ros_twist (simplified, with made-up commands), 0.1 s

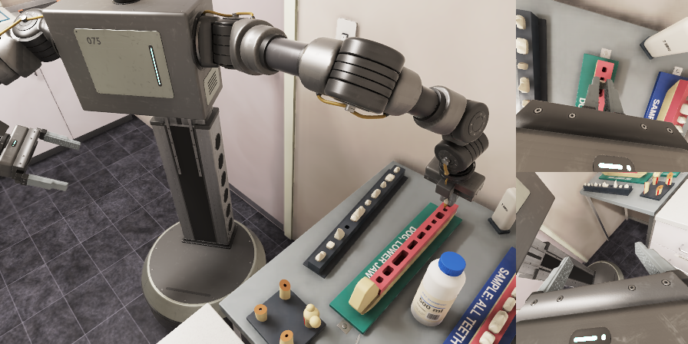R 355 -70 252, -31 79 -52, 95 28 -15, 110. L 174 793 100, -27 19 -94, 59 81 0, 11. Base. Camera 874 498 764, -72 -18 -66, -20 98 -5

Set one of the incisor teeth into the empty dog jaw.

right_twist: {linear: {x: 0.000, y: 0.000, z: 0.000}, angular: {x: 0.00, y: 0.00, z: 0.00}}
right_gripper: {position: 0.110}
left_twist: {linear: {x: -0.005, y: 0.003, z: 0.000}, angular: {x: 0.00, y: 0.00, z: 0.00}}
left_gripper: {position: 0.000}
cmd_vel: {linear: {x: 0.000, y: 0.000}, angular: {z: 0.00}}
